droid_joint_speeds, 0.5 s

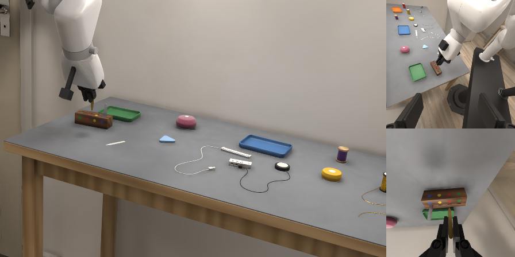R joints 2 25 51 106 153 -29 17, 440 39 99, 28 43 -86, -76 64 7, 7. L joints -4 -40 -12 142 43 84 -86, 353 240 297, 11 -77 -63, -93 -30 21, 89. Camera 134 -1385 522, 38 86 -33, 92 -37 10

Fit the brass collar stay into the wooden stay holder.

[0.00, -0.01, -0.01, 0.03, 0.00, 0.03, 0.01, 0.91, 0.00, 0.00, 0.00, 0.00, 0.00, 0.00, 0.00, 0.00]
